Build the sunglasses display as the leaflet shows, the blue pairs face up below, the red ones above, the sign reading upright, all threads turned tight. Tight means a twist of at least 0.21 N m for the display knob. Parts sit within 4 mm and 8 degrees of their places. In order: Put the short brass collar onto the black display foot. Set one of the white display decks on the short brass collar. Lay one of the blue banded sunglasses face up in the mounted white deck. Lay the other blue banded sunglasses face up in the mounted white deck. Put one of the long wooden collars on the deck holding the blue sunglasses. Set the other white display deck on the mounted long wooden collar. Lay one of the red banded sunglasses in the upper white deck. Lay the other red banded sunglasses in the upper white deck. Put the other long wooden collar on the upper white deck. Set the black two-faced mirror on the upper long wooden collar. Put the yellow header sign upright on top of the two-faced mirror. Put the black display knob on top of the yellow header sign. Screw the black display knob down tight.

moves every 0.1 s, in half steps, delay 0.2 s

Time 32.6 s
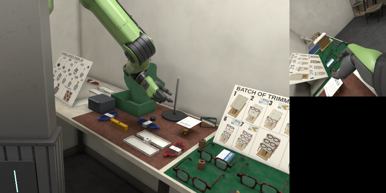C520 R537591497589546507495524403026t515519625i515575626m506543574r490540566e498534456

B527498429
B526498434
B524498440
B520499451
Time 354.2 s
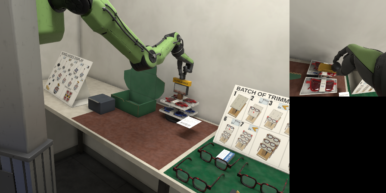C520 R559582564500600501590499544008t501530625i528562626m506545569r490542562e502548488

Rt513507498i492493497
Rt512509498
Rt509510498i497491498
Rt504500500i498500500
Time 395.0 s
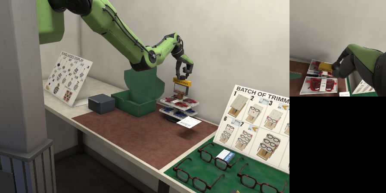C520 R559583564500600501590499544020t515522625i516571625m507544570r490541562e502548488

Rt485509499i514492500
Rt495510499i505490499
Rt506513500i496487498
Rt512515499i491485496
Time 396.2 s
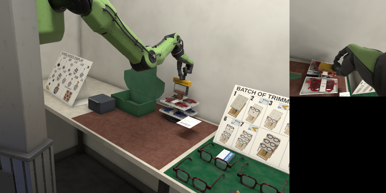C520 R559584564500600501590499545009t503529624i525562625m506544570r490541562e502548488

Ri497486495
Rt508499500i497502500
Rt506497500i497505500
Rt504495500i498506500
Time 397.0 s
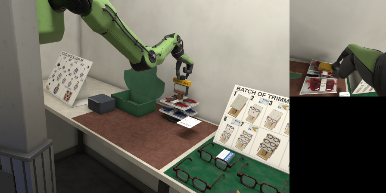C520 R559583564500600501590499544021t512522625i519571626m506544570r490541562e502548488

Rt491510500i509491500
Rt502512500i500489498
Rt510514499i492486496
Rt512514498i491486495
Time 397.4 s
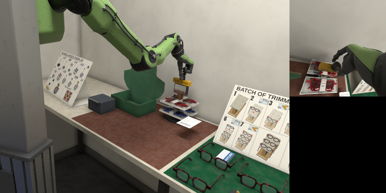C520 R559583564500600501590499544007t496530625i534562626m506544570r490541562e502548488

Rt513508500i492489497
Rt514508499i493490496
Ri493490496
Rt515509498i492490495
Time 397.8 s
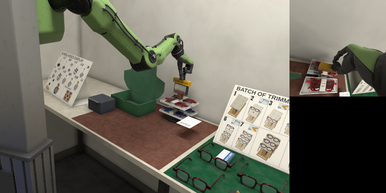C520 R559584564500600501590499544004t499533625i529559626m506544570r490541562e502548488

Rt516510497i492490495
Rt517511496i492489495
Rt517512496i493489495
Rt517514497i495488496
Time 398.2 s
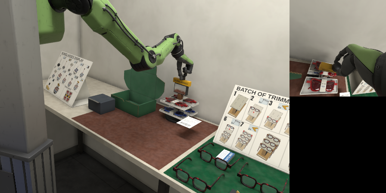C520 R559584565500600501589499545008t502530624i523562625m506544570r490541562e502548488

hold
Rt510511498i499491498
Rt509501500i499500500
Rt508495500i498506500
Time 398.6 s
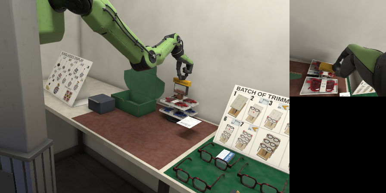C520 R559584565500600501589499545013t508527624i516565625m506544570r490541562e502548488

Rt507495500i498506500
Rt503497500
Rt499498500i500502500
Ri501501500
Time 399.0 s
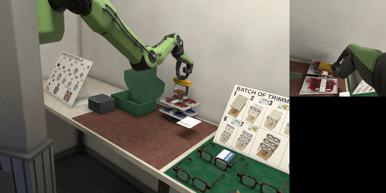C520 R559583564500600501590499544020t516522624i515570625m507544570r490541562e502548488

Rt501500500i500499500
Rt501500500i499500500m500500502r500500502
Rt500501500i500501500r500500504
Rm500500502
Rt499505500i500494500m500500503
Ri500494500
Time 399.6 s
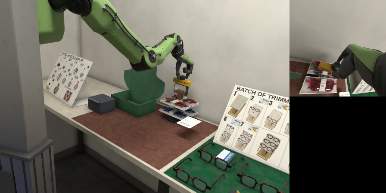C520 R559583564500600501590499544021t516521624i515572626m507544572r490540565e502548488

Rt500505500i500494500
Rt500499500i500496500
Rt501505499i501494499m500500499r500500499
Rt501510498i502489497m500500497r500500497
Rt501515496i502485495
Rm500500497r500500497
Rt502515496i502486496m500500497r500500497
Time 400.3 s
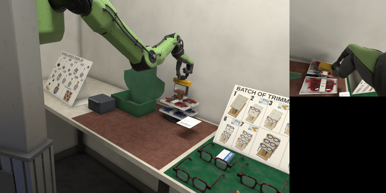C520 R559584564500600501590499544015t515525624i515566626m507543572r490541564e502548488

Rm500500497
Rm500500497r500500497
hold
Rm500500497r500501497
hold
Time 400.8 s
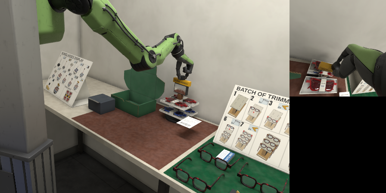C520 R559584564500600501590499544014t515526624i515566625m507544568r490541560e502548488

Rm500500497r500501498
hold
Rm500501498r500501498
hold
hold
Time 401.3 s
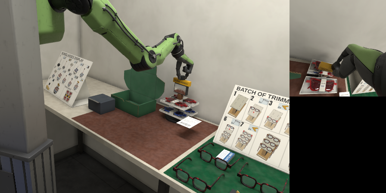C520 R559584564500600501590499544014t515526624i515566625m507544564r490542557e502548488

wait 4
Rt501509498i501491498m500500501r500500501
Rt500497500i500503500m500500502r500499502
Rt499495500i502505500m500500503
Rt493497500i507503500m500500503r500499502
Rt487502500i513498500r500500502
Rt484507500i515493500m500500502r500500502
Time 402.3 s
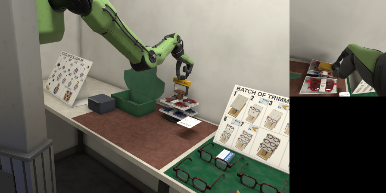C520 R559583564500600501590499544020t513522624i518570625m507545566r490542558e502548488

Rt488509500i510491500r500500502
Rt497510500i502490499m500500502
Rt507513499i494487497
Rt512515498i491486495r500500501
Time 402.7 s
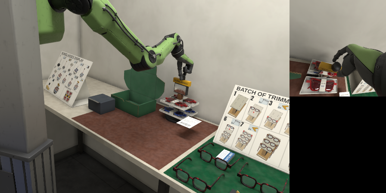C520 R559583564500600501590499544010t497529624i533562626m507544568r490542560e502548488

Rt514509499i493489496
hold
Ri494489496m500500501
Rt513509499i493490496
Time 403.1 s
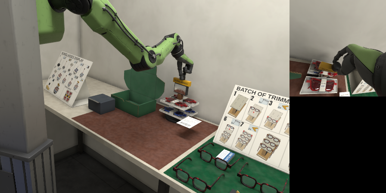C520 R559584564500600501590499545004t500533624i530559625m507544569r490542561e502548488

Rt514509498
Rt515510498i493490495
Rt517510498r500500501
Ri494490496
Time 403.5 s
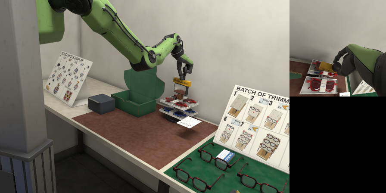C520 R559584565500600501589499545005t499532623i527560625m507544570r490542561e502548488

Rt517511498
Rt509496501i497504500
Rt507494501i499506500
Rt506494501i500507500
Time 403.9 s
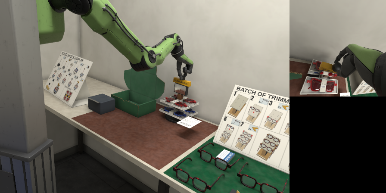C520 R559584565500600501589499545010t501529623i522563625m507544570r490542562e502548488

Rt500498500i503503500
Rt494502500i507498500
Rt491505500i510495500
Rt491507500i508493500
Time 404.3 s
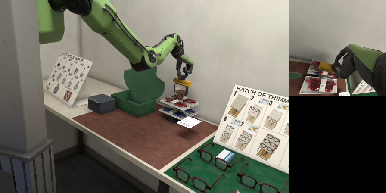C520 R559583564500600501590499544018t505523624i524569625m507544570r490542562e502548488

Rt497508500i503493499
Rt505511500i496489498
Rt512514499i492486496
Rt514509500i492488497
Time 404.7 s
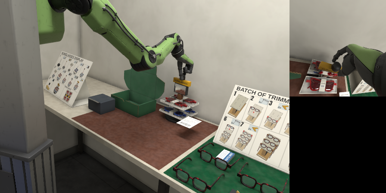C520 R559583564500600501590499544004t498533624i532559625m507544570r490542562e502548488

Ri493489497
hold
Rt513509499i494489496
hold
Rt513509498i493490495
Rt514510498
hold
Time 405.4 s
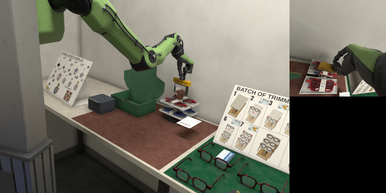C520 R559583564500600501589499545005t500532624i529559625m507544570r490542562e502548488

Rt515510498i495490496
Rt512512498i495489496
Rt509507499i497494497
Rt506498501i501503500
Rt504493502i503507501
